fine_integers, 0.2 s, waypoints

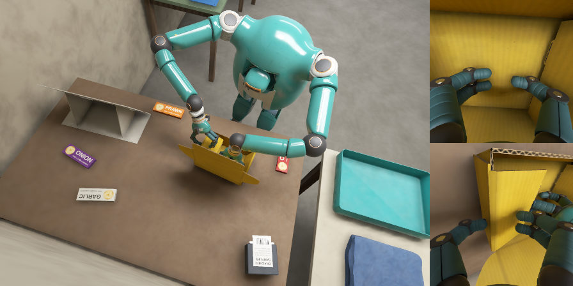R 477 -53 73, 22 43 -88, -26 89 37, 44, tips 0 -31 129, 12 30 131, -12 30 131. L 463 83 2, 4 -2 -100, -15 99 -2, 29, tips 0 24 129, 12 -23 130, -12 -23 131. Base. Camera 948 247 1146, -42 -22 -88, -56 83 5
47677,-5332,7313,-3109,27892,6000,4394,0,-3107,12944,1151,3019,13079,-1152,2975,13085,46263,8341,205,-2417,30947,-322,2929,0,2358,12897,1152,-2280,13037,-1151,-2283,13062,0,0,0

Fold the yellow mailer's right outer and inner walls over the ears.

47881,-5433,7010,-3128,27923,5878,3880,0,-2607,12944,1152,2967,13136,-1152,2575,13085,46213,8515,-1047,-2429,30955,-248,3837,0,2568,13145,1152,-3576,13825,-1152,-2247,13115,4,6,0
